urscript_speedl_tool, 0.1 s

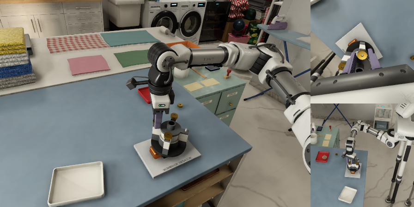R 37 442 500, 1 100 0, -12 0 99, 33. Base. Camera 582, 4 60 80, 100 -7 0

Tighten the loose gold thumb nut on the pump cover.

speedl(in_tool([0.001, 0.000, 0.000, 0.00, -0.07, -1.97]), a=5)
rq_move(179)
set_base([0.000, 0.000, 0.00])
